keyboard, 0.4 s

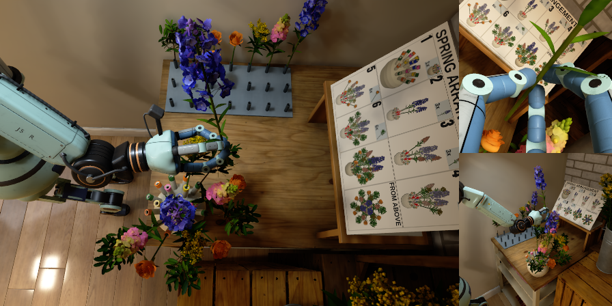R 9 559 205, 99 -1 16, 16 -22 -96, 10, tips 0 -8 144, 12 9 147, -13 9 147. Base. Camera 955, 4 95 32, 100 -4 0

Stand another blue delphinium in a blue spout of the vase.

> a62 f32 s22 q2 x10
